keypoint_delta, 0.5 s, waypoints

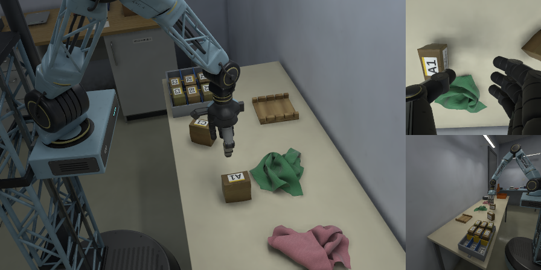R -3 856 1055, -1 100 7, -16 -7 98, 64, tips 0 -45 176, 30 43 178, 0 43 178, -30 43 178. Camera 1019, -5 61 79, 100 9 0

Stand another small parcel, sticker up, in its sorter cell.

R525530407502498492503504492t500500500i500500500m500500500r500500500
